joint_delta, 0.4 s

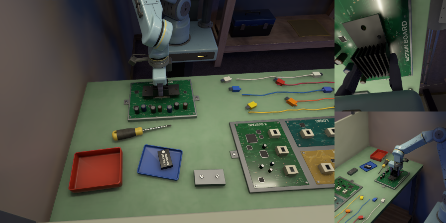R joints 46 36 49 110 -50 59 -85, 520 -92 56, 0 0 -100, -100 1 0, 51. Torso joints 464. Camera 1055 -79 570, -61 1 -79, 5 100 -3

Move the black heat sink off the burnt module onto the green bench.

R503494504496505509491490
